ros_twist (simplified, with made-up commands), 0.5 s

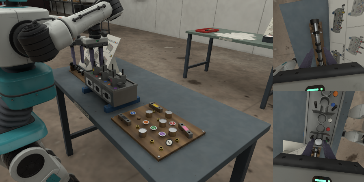R 453 65 127, 0 0 -100, -99 14 0, 38. L 494 345 85, 0 0 -100, 99 -15 0, 45. Base. Camera -178 -865 504, 65 63 -43, 70 -71 1

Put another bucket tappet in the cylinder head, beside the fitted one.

right_twist: {linear: {x: -0.001, y: -0.009, z: 0.124}, angular: {x: 0.00, y: 0.00, z: 0.00}}
right_gripper: {position: 0.038}
left_twist: {linear: {x: 0.000, y: 0.000, z: 0.000}, angular: {x: 0.00, y: 0.00, z: 0.00}}
left_gripper: {position: 0.045}
cmd_vel: {linear: {x: 0.000, y: 0.000}, angular: {z: 0.000}}
